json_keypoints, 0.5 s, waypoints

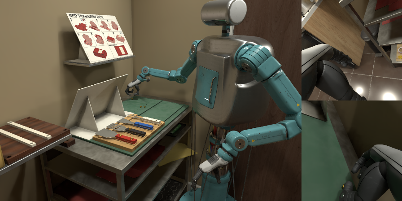R 405 -619 909, 7 0 -100, 99 -8 7, 13, tips 18 27 106, 17 66 107, 6 44 74. L 270 330 804, 0 0 -100, -100 0 0, 96, tips 15 12 123, 21 -106 124, 4 -106 125. Base. Camera 699 999 1432, -25 -91 -32, -96 26 0
{"right": {"points": [396.7, -618.7, 1028.4, 388.7, -617.5, 907.5, 421.3, -620.0, 909.8], "thumb": [17.5, 27.4, 106.2], "index": [17.4, 66.4, 107.4], "middle": [5.8, 43.8, 74.1]}, "left": {"points": [269.8, 330.0, 924.4, 211.8, 330.0, 804.4, 327.8, 330.0, 804.4], "thumb": [15.2, 12.0, 123.1], "index": [21.2, -105.6, 124.2], "middle": [4.1, -106.2, 125.3]}, "base": [0.0, 0.0, 0.000]}

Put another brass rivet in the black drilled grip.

{"right": {"points": [396.0, -638.0, 1011.3, 388.4, -637.9, 890.4, 420.9, -640.4, 892.7], "thumb": [17.4, 27.2, 106.2], "index": [17.5, 65.9, 107.9], "middle": [5.7, 44.0, 74.3]}, "left": {"points": [269.7, 330.1, 924.4, 211.7, 330.1, 804.4, 327.7, 330.1, 804.4]}}
